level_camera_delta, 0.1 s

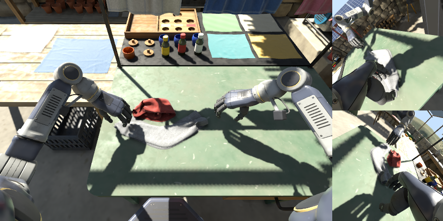R 237 528 341, 0 100 0, -97 -1 26, 50, tips 15 14 125, 21 79 125, 4 79 125, -12 80 122, -28 82 109. L -190 553 332, 1 100 0, -97 1 24, 44, tips 15 -17 124, 21 -76 125, 4 -77 126, -13 -77 122, -28 -79 109. Base. Head 0 55. Camera 1401, 0 82 57, 100 0 0

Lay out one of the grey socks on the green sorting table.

R500500500t500499500i500499500m500499500r500500500l500500500 L501500505500503498501t500500501i500499501m500500500r500500500l500500500 B500500500
